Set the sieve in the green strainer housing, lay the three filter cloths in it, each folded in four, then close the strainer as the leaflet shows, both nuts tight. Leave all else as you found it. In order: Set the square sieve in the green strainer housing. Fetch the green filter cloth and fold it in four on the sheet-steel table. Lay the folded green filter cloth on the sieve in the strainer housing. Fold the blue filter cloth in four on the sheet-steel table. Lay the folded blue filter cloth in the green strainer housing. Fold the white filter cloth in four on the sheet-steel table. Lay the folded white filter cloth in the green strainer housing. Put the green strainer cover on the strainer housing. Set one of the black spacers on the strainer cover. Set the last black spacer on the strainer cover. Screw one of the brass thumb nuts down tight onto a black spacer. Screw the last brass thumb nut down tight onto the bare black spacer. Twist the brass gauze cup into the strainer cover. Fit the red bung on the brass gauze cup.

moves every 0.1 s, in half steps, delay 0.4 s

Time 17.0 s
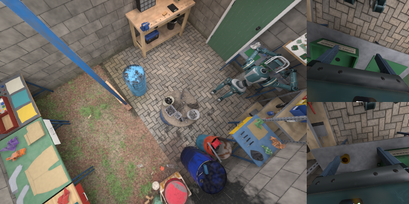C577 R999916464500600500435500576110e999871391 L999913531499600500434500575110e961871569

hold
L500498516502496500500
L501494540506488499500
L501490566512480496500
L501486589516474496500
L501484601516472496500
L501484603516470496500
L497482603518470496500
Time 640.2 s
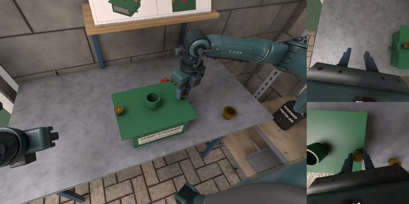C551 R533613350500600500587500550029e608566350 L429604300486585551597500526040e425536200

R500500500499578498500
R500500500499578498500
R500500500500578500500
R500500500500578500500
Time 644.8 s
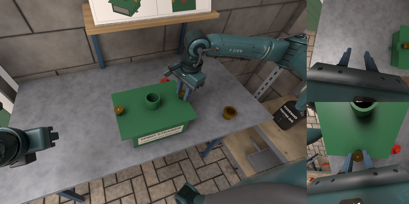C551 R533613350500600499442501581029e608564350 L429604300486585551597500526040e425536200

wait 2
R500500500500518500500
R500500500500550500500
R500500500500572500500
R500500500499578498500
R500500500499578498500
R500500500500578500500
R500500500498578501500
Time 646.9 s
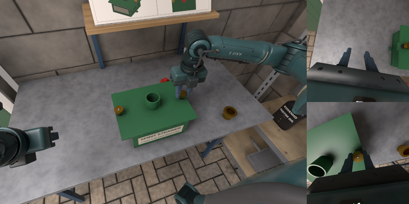C551 R533613350499600501599501514029e608568349 L429604300486585551597500526040e425536200

R500500500500578500500
R500500500500578500500
R500500500500560500500
R500500500500528500500
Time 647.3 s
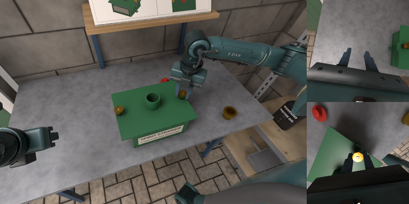C551 R533613350500600501590500456029e607570349 L428604300486585551597500526040e425536200

hold
hold
R500500500500500500516
hold
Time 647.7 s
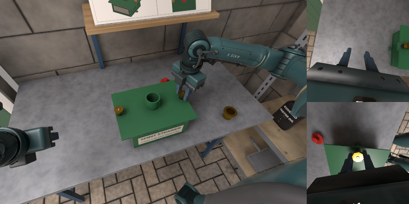C551 R533613350500600501558501419029e607571348 L429604300486585551597500526040e425536200

hold
hold
hold
hold
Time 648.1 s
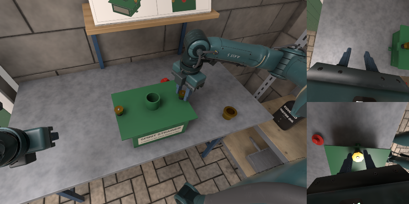C551 R533613350500600501558501418038e607572348 L429604300486585551597500526040e425536200

R500500500500474500500
R500500500500426500500
R500500500500394500500
R500500500501384502500
R500500500501382502500
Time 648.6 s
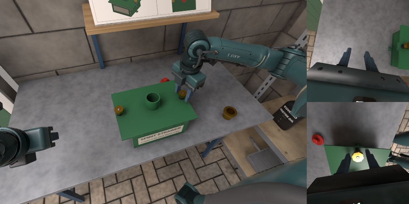C551 R533613350500600501560501420045e607572348 L429604300486585551597500526040e425536200

R498500501500382500500
R500500500502382499500
R500500500501382502500
R500500500501384502500
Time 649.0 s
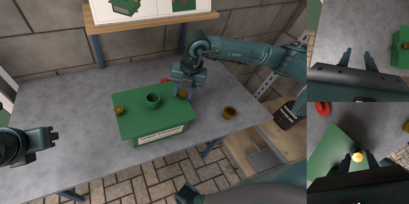C551 R533613350499600501599501487045e608569349 L429604300486585551597500526040e425536200

R500498500501384502500
R499500498500382500500
R500500500500382500500
R500500500501384502500
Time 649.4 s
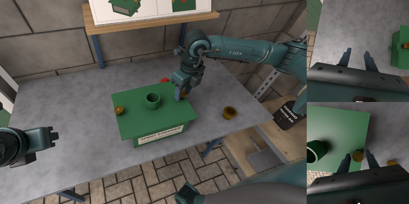C551 R533613350499600500572501569045e608567349 L429604300486585551597500526040e425536200

R502500499501384502500
R502500499502408499500
R500500500502456499500
hold
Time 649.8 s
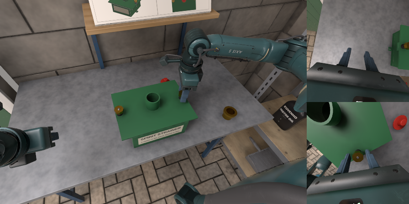C551 R533613350499600498491502600045e608565350 L428604300486585551597500526040e425536200

hold
hold
hold
R500500500500500500495
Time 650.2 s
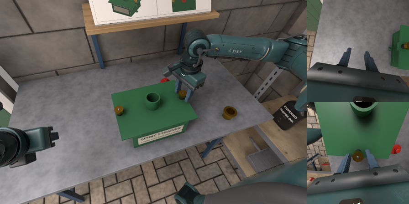C551 R533613350500600499442501581045e608564350 L428604300486585551597500526040e425536200

hold
R500500500500500500495
hold
R500500500500500500495
hold
R500500500500500500495
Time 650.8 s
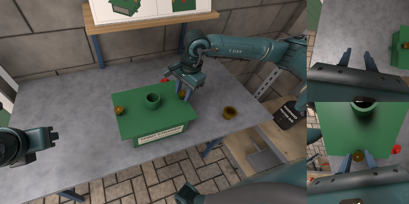C551 R533613350500600499442501582040e608564350 L429604300486585551597500526040e425536200

hold
R500500500498500501495
hold
hold
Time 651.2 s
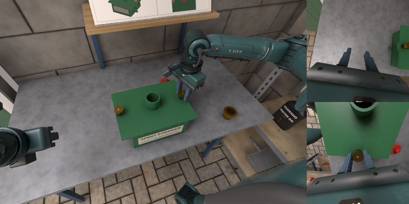C551 R533613350500600499442501582032e608564350 L429604300486585551597500526040e425536200

hold
hold
hold
hold
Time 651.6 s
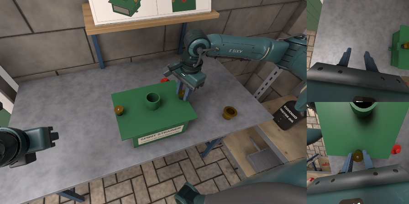C551 R533613350500600498442501582029e608564350 L429604300486585551597500526040e425536200

R500500500500518500500
R500500500499550498500
R500500500499572498500
R500500500500578500500
R500500500500578500500
R500500500500576500500
R500500500499578498500
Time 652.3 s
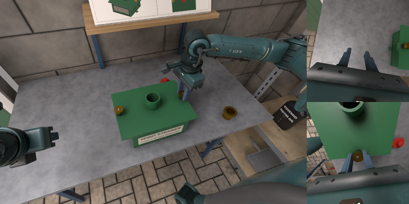C551 R533613350500600498457501590029e608565350 L429604300486585551597500526040e425536200

R500500500497578499500
R500500500498578501500
R500500500500578500500
R500500500500578500500
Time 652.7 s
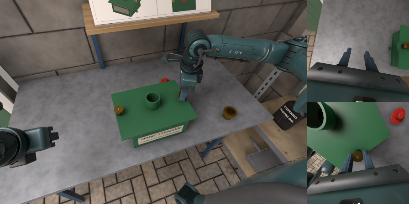C551 R533613350499600499523501597029e608566350 L429604300486585551597500526040e425536200

R500500500500578500500
R500500500498578501500
R500500500498578501500
R500500500500578500500
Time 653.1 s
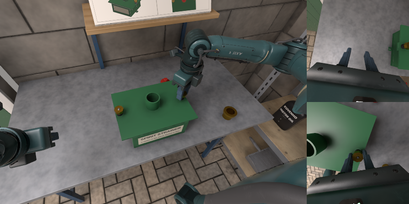C551 R533613350499600500574501568029e608567349 L429604300486585551597500526040e425536200

R500500500500578500500
R500500500498578501500
R500500500498578501500
R500500500500578500500
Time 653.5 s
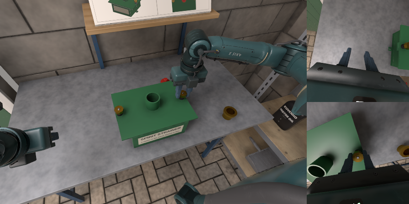C551 R533613350499600501599501514029e608569349 L429604300486585551597500526040e425536200

R500500500500578500500
R500500500499578498500
R500500500497560499500
R500500500498528501500
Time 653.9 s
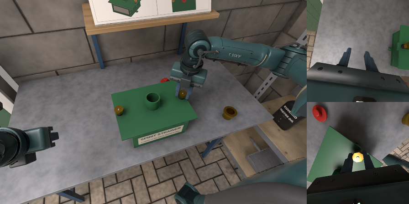C551 R533613350499600501590501456029e607570348 L429604300486585551597500526040e425536200

hold
R500500500500500500500
hold
R500500500500500500516
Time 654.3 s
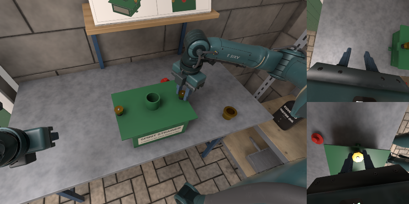C551 R533613350500600501559500419029e606572348 L429604300486585551597500526040e425536200

hold
hold
hold
hold
hold
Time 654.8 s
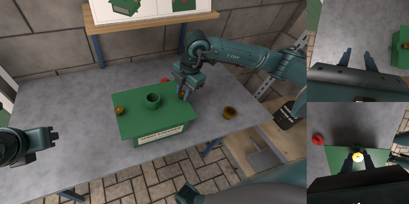C551 R533613350500600501558500418031e607573348 L429604300486585551597500526040e425536200

hold
R500500500500474500500
R500500500500426500500
R500500500500394500500
R500500500501384502500
R500500500501382502500
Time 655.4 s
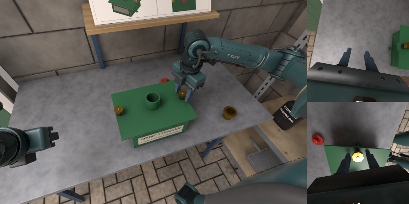C551 R533613350500600501560500420045e607573348 L429604300486585551597500526040e425536200

R498500501501382502500
R498500501500384500500
R500500500502384499500
R500498500503384501500
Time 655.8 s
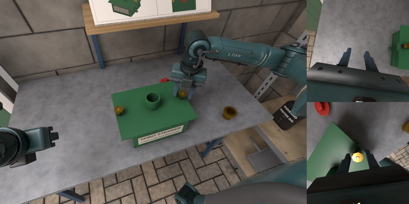C551 R533613350499600500599501487045e607570348 L429604300486585551597500526040e425536200

R502500499501382502500
R500500500500382500500
R500500500500384500500
R499500498500384500500
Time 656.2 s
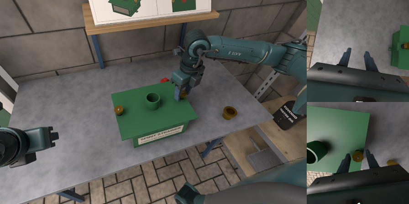C551 R533613350499600500572500569045e608568349 L428604300486585551597500526040e425536200

R500500500501382502500
R500500500500408500500
R500500500500458500500
R500500500500490500500
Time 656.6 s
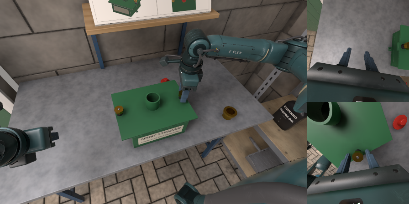C551 R533613350500600499491501600045e608566350 L428604300486585551597500526040e425536200

hold
hold
hold
R500500500500500500495
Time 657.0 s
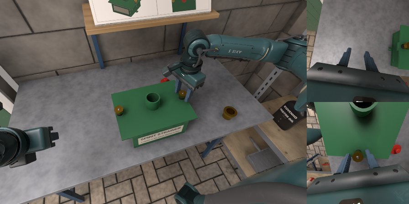C551 R533613350500600499442501581045e608565350 L428604300486585551597500526040e425536200

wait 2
R500500500500500500495
hold
R500500500500500500495
hold
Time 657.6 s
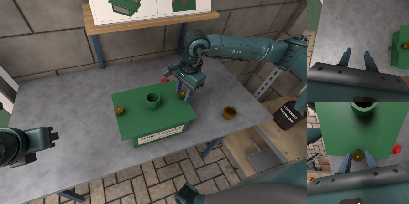C551 R533613350500600499442501581040e608565350 L429604300486585551597500526040e425536200

R500500500500500500495
hold
R500500500500500500495
hold
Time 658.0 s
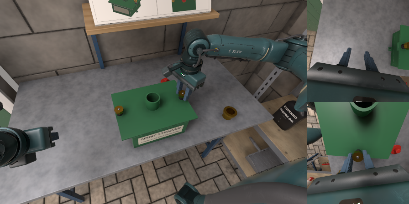C551 R533613350500600499442501581030e608565350 L429604300486585551597500526040e425536200

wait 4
R500500500500518500500
R500500500500550500500
R500500500500572500500
R500500500500578500500
R500500500500578500500
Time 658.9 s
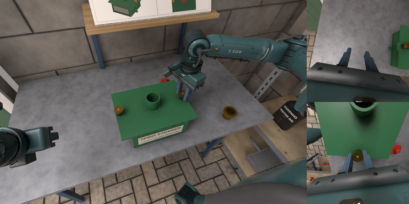C551 R533613350500600499443501582029e608565350 L429604300486585551597500526040e425536200

R500500500500578500500
R500500500498578501500
R500500500498578501500
R500500500499578498500
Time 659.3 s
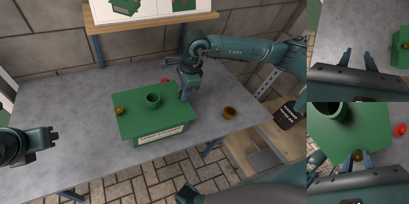C551 R533613350500600499493501600029e608566350 L429604300486585551597500526040e425536200

R500500500499578498500
R500500500498578501500
R500500500498578501500
R500500500500578500500
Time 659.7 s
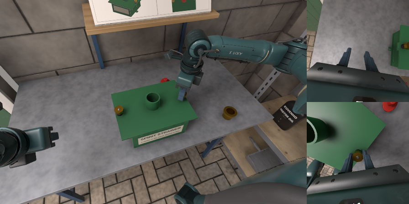C551 R533613350499600500550501586029e608567349 L429604300486585551597500526040e425536200

R500500500500578500500
R500500500500578500500
R500500500498578501500
R500500500498578501500
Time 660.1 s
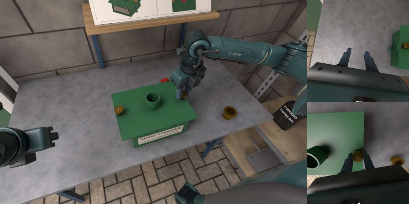C551 R533613350499600500590501543029e608568349 L429604300486585551597500526040e425536200

R500500500500578500500
R500500500500578500500
R500500500500578500500
R500500500499578498500
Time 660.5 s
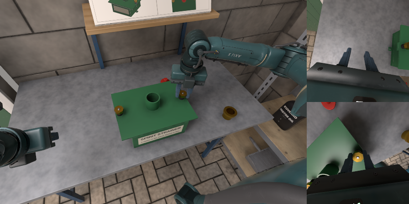C551 R533613350499600501599501485029e607570348 L428604300486585551597500526040e425536200

R500500500497560499500
R500500500498528501500
R500500500500506500500
hold
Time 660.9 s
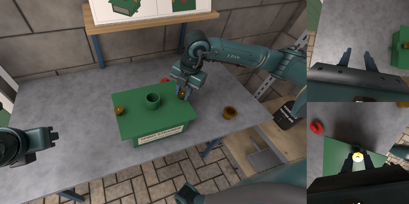C551 R533613350500600501573501432029e607572348 L428604300486585551597500526040e425536200

hold
R500500500500500500516
hold
hold
hold
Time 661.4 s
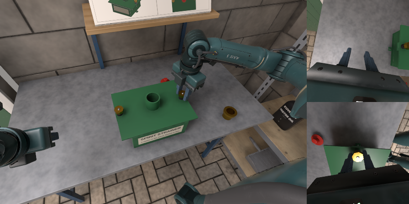C551 R533613350500600501558500418029e606573347 L429604300486585551597500526040e425536200

hold
hold
R500500500500474500500
R500500500500426500500
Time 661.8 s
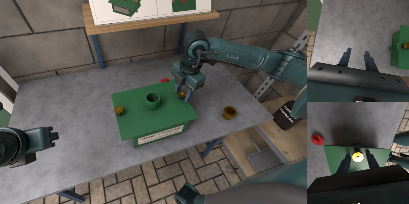C551 R533613350500600501558500418045e606573347 L429604300486585551597500526040e425536200

R500500500500394500500
R500500500501384502500
R500500500501382502500
R500500500502382499500
R498500501500384500500
